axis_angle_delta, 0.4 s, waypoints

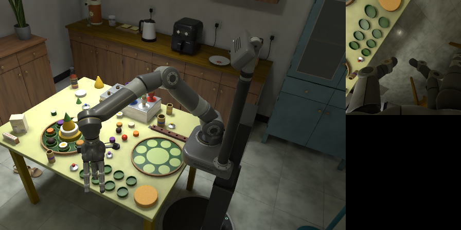R 444 507 1189, -3 5 -100, -56 83 6, 30, tips 0 -28 176, 30 124 158, 0 26 178, -30 122 159. Base. Camera -122 1125 2133, 27 -75 -60, -92 -40 8

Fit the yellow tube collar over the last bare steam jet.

position: -0.2 0.0 0.1; rotation: 0.03 -0.99 0.10 0.1; gripper: 3.0; thumb: 0.0 0.1 0.0; index: 0.0 0.1 0.0; middle: 0.0 0.0 0.0; ring: 0.0 0.3 -0.2
base: 8.6 -0.3 -4.2
